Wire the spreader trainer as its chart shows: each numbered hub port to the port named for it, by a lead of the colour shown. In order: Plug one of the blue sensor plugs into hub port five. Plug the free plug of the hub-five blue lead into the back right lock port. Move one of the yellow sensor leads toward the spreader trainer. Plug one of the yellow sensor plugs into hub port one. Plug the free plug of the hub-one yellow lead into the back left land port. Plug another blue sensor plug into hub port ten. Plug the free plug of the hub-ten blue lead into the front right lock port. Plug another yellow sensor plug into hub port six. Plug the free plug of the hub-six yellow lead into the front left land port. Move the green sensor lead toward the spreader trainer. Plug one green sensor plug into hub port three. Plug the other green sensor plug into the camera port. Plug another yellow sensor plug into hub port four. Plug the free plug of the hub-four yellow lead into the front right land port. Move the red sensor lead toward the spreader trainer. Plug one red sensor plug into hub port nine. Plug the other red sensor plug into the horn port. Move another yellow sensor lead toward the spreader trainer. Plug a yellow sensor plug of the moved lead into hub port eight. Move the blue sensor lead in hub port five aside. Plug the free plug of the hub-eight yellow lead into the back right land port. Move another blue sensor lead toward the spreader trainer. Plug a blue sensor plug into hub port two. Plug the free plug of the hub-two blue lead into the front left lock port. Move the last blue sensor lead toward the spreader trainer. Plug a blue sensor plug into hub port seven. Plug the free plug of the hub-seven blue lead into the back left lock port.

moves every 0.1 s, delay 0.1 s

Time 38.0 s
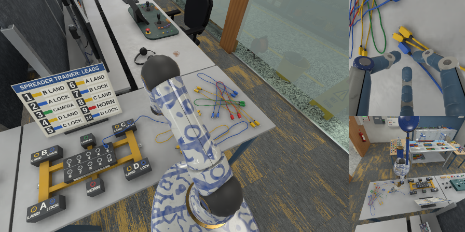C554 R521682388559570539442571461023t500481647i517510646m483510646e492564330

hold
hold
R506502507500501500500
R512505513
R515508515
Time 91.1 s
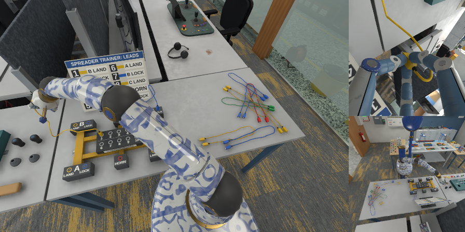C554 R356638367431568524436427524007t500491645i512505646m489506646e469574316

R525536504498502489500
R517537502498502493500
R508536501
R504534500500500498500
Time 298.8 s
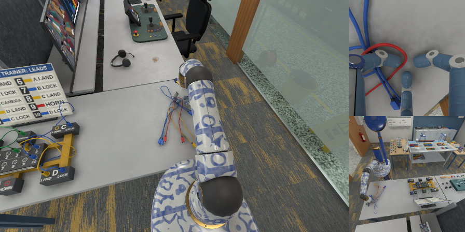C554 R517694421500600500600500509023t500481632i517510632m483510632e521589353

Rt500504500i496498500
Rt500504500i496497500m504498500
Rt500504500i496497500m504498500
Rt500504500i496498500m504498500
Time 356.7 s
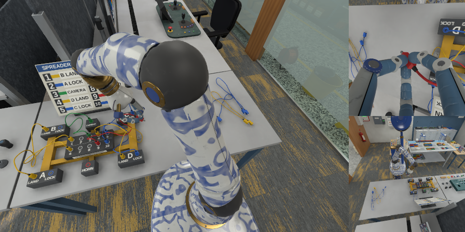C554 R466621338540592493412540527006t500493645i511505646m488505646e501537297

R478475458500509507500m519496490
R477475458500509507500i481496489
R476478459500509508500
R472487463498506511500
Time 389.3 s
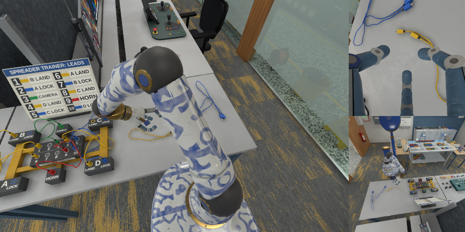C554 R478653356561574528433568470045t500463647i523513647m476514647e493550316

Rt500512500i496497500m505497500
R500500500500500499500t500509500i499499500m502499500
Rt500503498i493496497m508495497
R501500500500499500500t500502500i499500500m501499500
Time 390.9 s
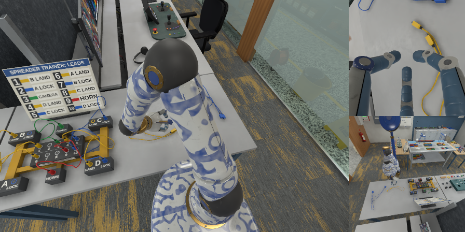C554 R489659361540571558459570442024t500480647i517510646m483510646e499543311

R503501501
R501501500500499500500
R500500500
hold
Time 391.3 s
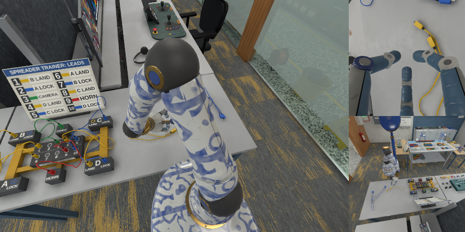C554 R490660361538571560463571440024t500480647i517510646m483510646e500543310

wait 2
B500496500
B500485500
B500472499
B501466499
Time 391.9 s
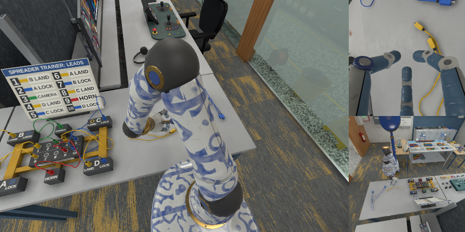C554 R490660362538570560463571440024t500480647i517510646m483510646e501543310

B501469500
B500479500
hold
hold
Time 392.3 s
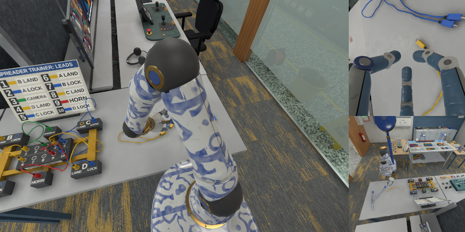C554 R490660361538571560462571440024t500480647i517510646m483510646e499543310

hold
hold
hold
hold
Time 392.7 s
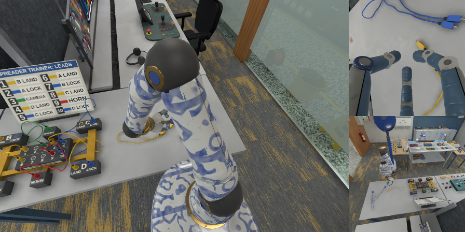C554 R490660361538571560462571440024t500480647i517510646m483510646e500543310

R501513502
R503528505
R503540508
R503544507
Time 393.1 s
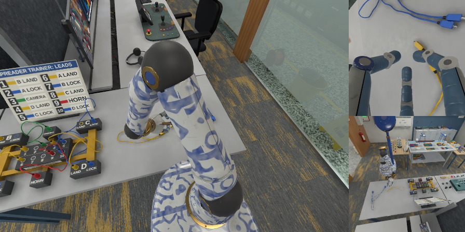C554 R490666363538571560462571440024t500480647i517510646m483510646e497547314

R503538506
R502528504
R501515502
hold
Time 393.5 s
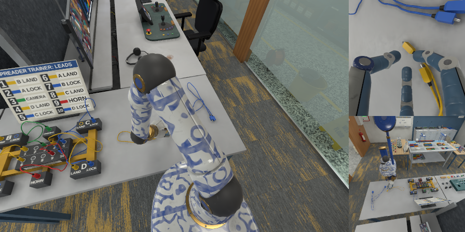C554 R492682365538570560463571440024t500480647i517510646m483510646e489559324

hold
hold
hold
hold
R504503507
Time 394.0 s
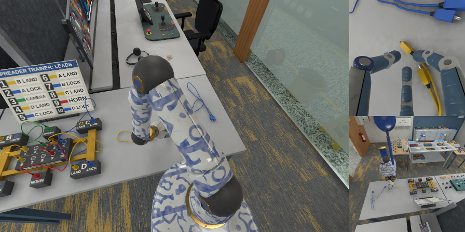C554 R492683366538571560463571440024t500480647i517510646m483510646e489560324

R508506514500499500500
R509508515
R508509512500499501500
R506509508
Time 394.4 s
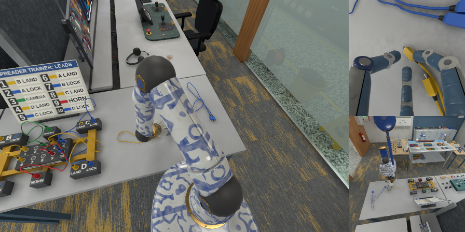C554 R494686371537571560463571440024t500480647i517510646m483510646e490562327

R504510506
R502510503
R501508502
R500505501
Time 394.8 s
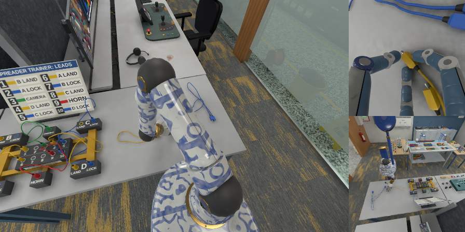C554 R496690373537571560463571440022t500480647i517508646m483508646e490566330

Ri500503501m499502501
Ri500504502m499504502
Ri500505502
Rt500503500i499504502m500503502
Rt500506500i496502501m503501501
Ri496501501
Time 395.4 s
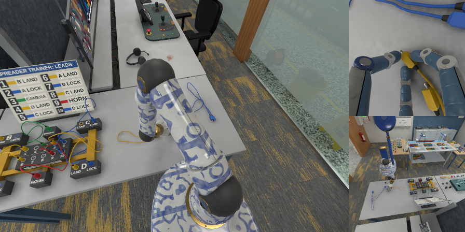C554 R496690373536571560463571440019t500482647i516506646m484506646e489566330

Rt500506500i495501501m504501501
Rt500506500i495501501m504501501
Rt500506500i500503501m499503501
Rt500503498i495501498m504501499
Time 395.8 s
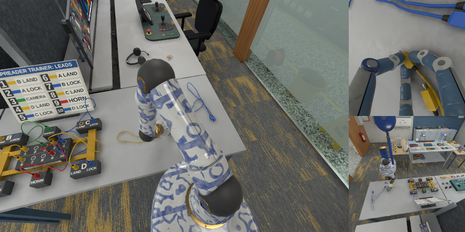C554 R496690373536571560463571440010t500489648i513504647m487505646e489567330

Rt500507495i490497494m509497495
Rt500510493i484494491m515494492
Rt500511494m515494492
R500500500t500510495
R500493500
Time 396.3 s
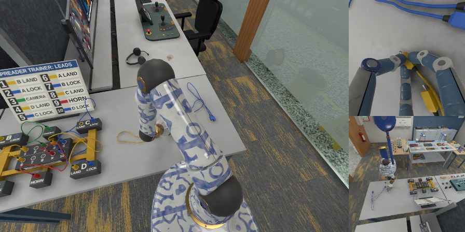C554 R496690373537571561463571440007t500490645i512504645m488504645e489567330

R500485500
R500480500t500506497i484494492m515494492
R500479500
R500480500
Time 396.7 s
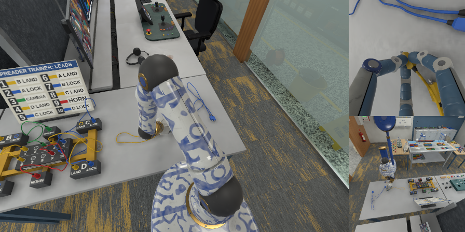C554 R496684373536571560463570440006t500493645i512504646m488504645e491562328

R500483500i484494491m516495491
R500490500t500505497
hold
R500499500
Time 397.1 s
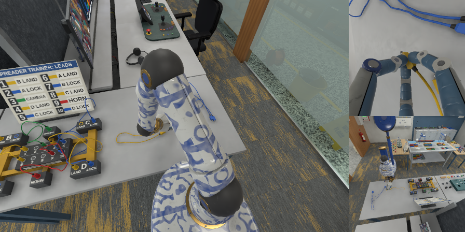C554 R496678373536571560463570440006t500493645i512504646m488505645e494556324

hold
Rt500505498i483495491m517495491
R498498499501502502500i483495490
R496495498502505505500
R494491498504508508500
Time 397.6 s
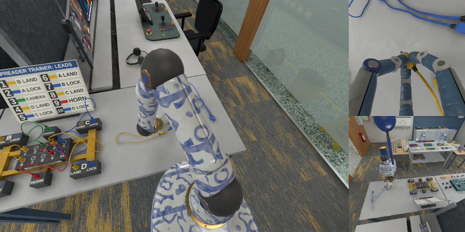C554 R496678373536571560461570440006t500493645i512504646m488505645e494556324

R492488497505510510500t500504498i483495491m517496491
R490486497506511512500i483496491
R489486496506512513500
R490487497506512512500
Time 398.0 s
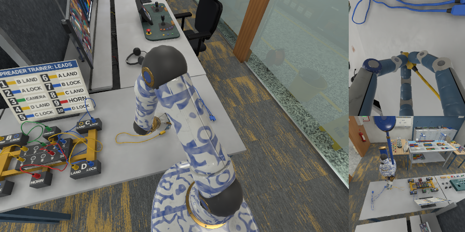C554 R492673372534572561444567452006t500493645i512504646m488505645e496552321

R490487497506512512500
R489486497506512513500m517496491
R489486496505513513500
R490486496505513512500
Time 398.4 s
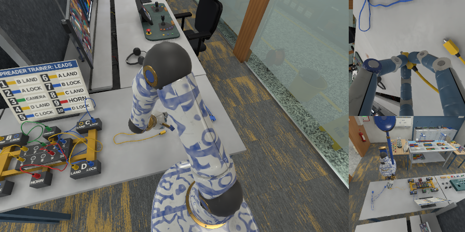C554 R487667370532573561424558470006t500493645i512504646m488505645e498548317

R490487497505512512500t500503498
R490487496505512512500
R489486496505512513500i482497490m517497491
R490486497505512513500t500503499
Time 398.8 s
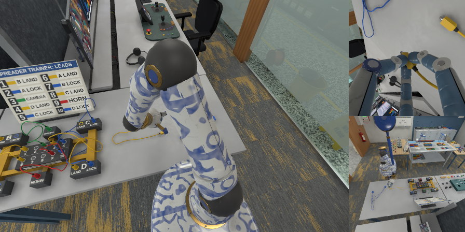C554 R483662369530574561411544490006t500493645i512504646m488505645e499545312

R491487497505513512500
R491488497505513512500
R491487498505512513500
R493487498505512513500t500502499
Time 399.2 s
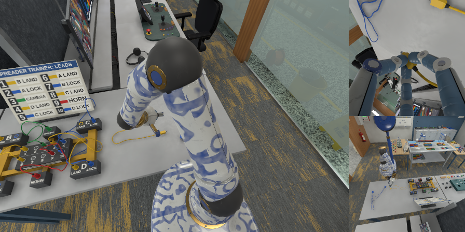C554 R479656367527574561404527510006t500493645i512505646m488506645e501542308

R495488498505513512500
R495489499504513512500
R495489500504512513500
R497489500504512513500
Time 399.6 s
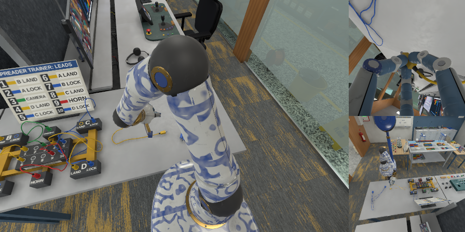C554 R476651366525575562405507530006t500493645i512505646m488506645e503539305

R499489499504513512500m518496490
R499490500504513513500i481497489
R500491501504512513500
R502491502504512513500
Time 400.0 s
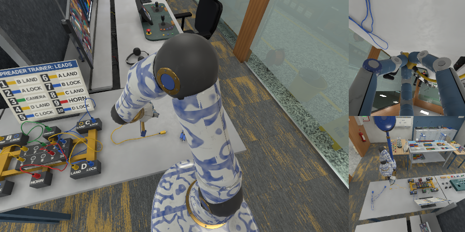C554 R475646366522575562413487547006t500493645i512505646m488506645e506537302

R503492502504513512500
R504492503504513512500
R505493503503513513500
R508493504503513513500
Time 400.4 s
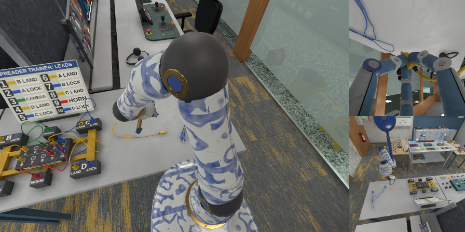C554 R476643367520575563427468561006t500493645i512505646m488506645e508535299

R510494505503513513500
R511495505503512512500
R512496506503512513500
R514496507503513513500
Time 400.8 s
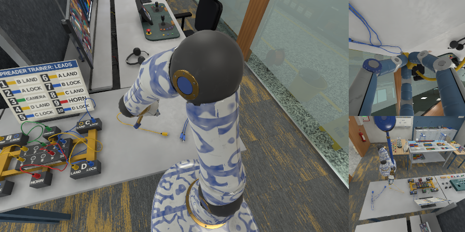C554 R479640369517576563448453571006t500493645i512505646m488506645e512533296

R516496508503513513500
R516497507503513513500
R516497507503513513500
R516497507503513512500
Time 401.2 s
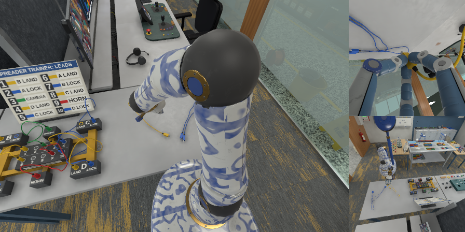C554 R486639372514576563473442577006t500493645i512505646m488506645e516531294

R516497508502513512500
R515497508502512512500
R514497506502510511500
R511498504502508508500
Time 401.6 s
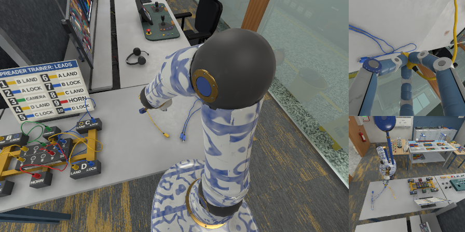C554 R492638376512577563499436577006t500493645i512505646m488506645e519531292

R507498503501506506500
R503499502
R501499501500501501500
hold
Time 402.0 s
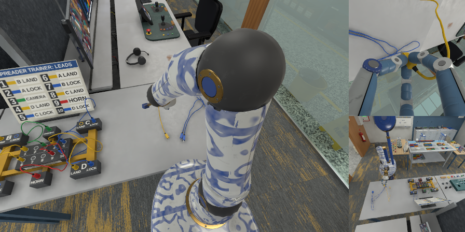C554 R496637377510577563512436576006t500493645i512505646m488506645e520530291

hold
hold
hold
B500501500
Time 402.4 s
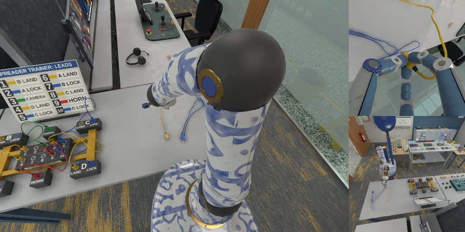C554 R496637377510577563512436576006t500493645i512505646m488506645e520530291

B500504500
R500500500 B500507500
B500510500
B500512500
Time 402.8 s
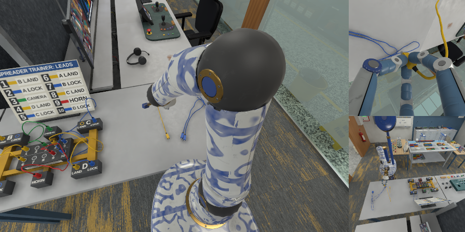C554 R496637377510577563512436576006t500493645i512505646m488506645e520530291

B500514500
B500517501
B500520501
B500522500
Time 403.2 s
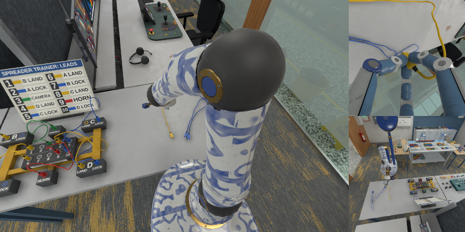C554 R496637377510577563512436576006t500493645i512505646m488506645e520530291

B500525500
B500527500
B500529500
B500531501
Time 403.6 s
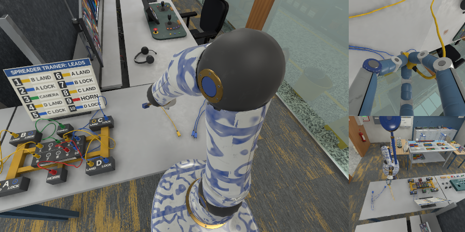C554 R496637377510577563512436576006t500493645i512505646m488506645e520530291

B500534501
B499536500
B499538500
B500540501
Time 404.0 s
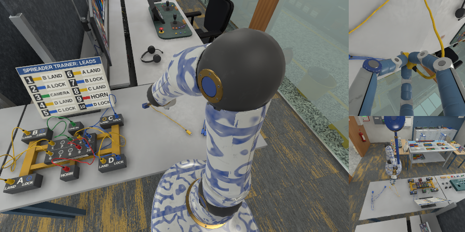C554 R496637377510577563512436576006t500493645i512505646m488506645e520530291

B500542501
B500544501
B500545501
B500547500
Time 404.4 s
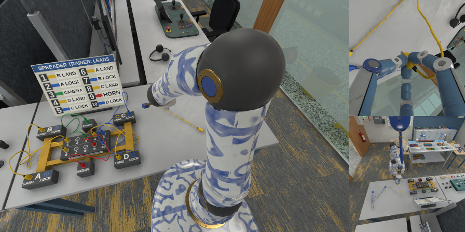C554 R496637377510577563512436576006t500493645i512505646m488506645e520530291

B500548500
B500549501
B499551501
B499552501
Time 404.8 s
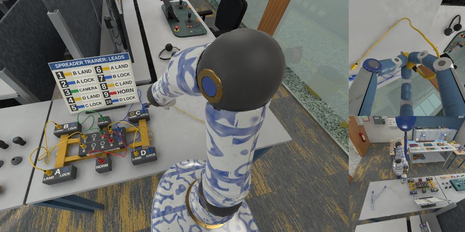C554 R496637377510577563512436576006t500493645i512505646m488506645e520530291

B500553501
B500554501
B500554500
B500555500
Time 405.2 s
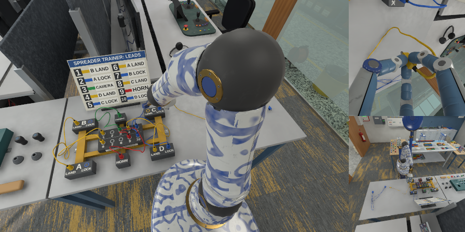C554 R496637377510577563512436576006t500493645i512505646m488506645e520530291

B500556501
B499557501
B499557501
B500556501
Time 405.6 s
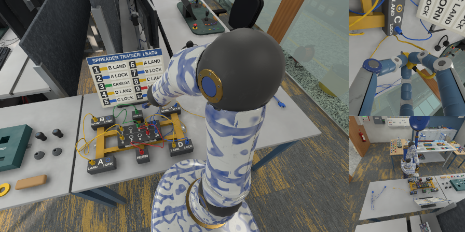C554 R496637377510577563512436576006t500493645i512505646m488506645e520530291

B500557501
B500556501
B500556501
B500556501
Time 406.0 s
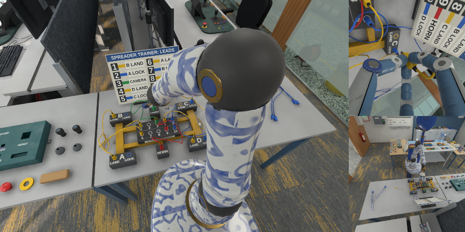C554 R496637377510577563512436576006t500493645i512505646m488506645e520530291

B500556500
B500556500
B499555501
B499553501
